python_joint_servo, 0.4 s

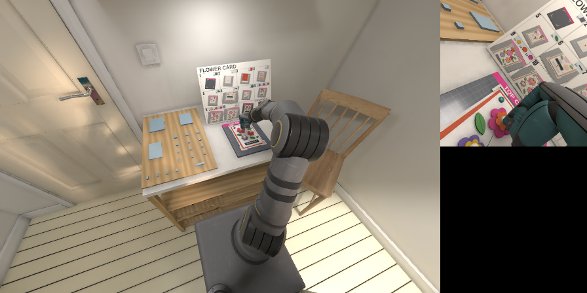R joints 41 21 16 101 37 31 -67, 527 -157 45, 4 1 -100, 98 19 4, 0, tips 18 37 68, 14 40 105, 5 36 62. Torso joints 430. Base. Head -18 50. Camera 13 134 578, 61 -20 -77, -31 -95 0
arm.servo_j([0.723, 0.370, 0.273, 1.771, 0.642, 0.547, -1.163])
arm.gripper.move(0.000)
arm.move_thumb(0.018, 0.037, 0.068)
arm.move_index(0.014, 0.040, 0.105)
arm.move_middle(0.005, 0.036, 0.062)
torso.move(0.430)
base.move(0.000, 0.000, 0.000)
head.move(-0.313, 0.873)

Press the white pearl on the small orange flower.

arm.servo_j([0.698, 0.406, 0.264, 1.722, 0.618, 0.544, -1.132])
arm.move_thumb(0.018, 0.038, 0.068)
arm.move_index(0.014, 0.041, 0.105)
head.move(-0.311, 0.873)
